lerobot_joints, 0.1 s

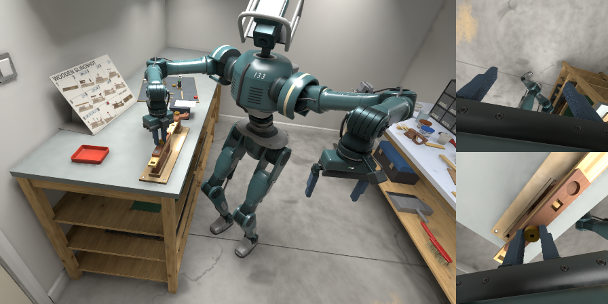R joints 84 30 -84 94 -94 93 147, 478 -107 124, 0 0 -100, -99 -11 0, 25. L joints 8 108 -2 92 -72 96 -133, 353 535 268, -1 1 -100, 71 -71 -1, 110. Torso joints 417. Base. Camera 883 642 690, -60 -55 -58, -72 68 10
{"right_j1.pos": 84.4, "right_j2.pos": 30.0, "right_j3.pos": -84.3, "right_j4.pos": 94.0, "right_j5.pos": -94.5, "right_j6.pos": 93.2, "right_j7.pos": 147.4, "right_grip.pos": 22, "left_j1.pos": 8.2, "left_j2.pos": 108.0, "left_j3.pos": -1.7, "left_j4.pos": 92.3, "left_j5.pos": -72.1, "left_j6.pos": 96.4, "left_j7.pos": -133.4, "left_grip.pos": 100, "t1.pos": 417.2, "forward.pos": 0.0, "left.pos": 0.0, "turn_left.pos": 0.0}

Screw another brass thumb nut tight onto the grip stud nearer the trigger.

{"right_j1.pos": 83.9, "right_j2.pos": 30.0, "right_j3.pos": -83.7, "right_j4.pos": 94.1, "right_j5.pos": -94.9, "right_j6.pos": 93.6, "right_j7.pos": 165.6, "right_grip.pos": 12, "left_j1.pos": 8.2, "left_j2.pos": 108.0, "left_j3.pos": -1.8, "left_j4.pos": 92.3, "left_j5.pos": -72.1, "left_j6.pos": 96.3, "left_j7.pos": -133.4, "left_grip.pos": 100, "t1.pos": 417.3, "forward.pos": 0.0, "left.pos": 0.0, "turn_left.pos": 0.0}
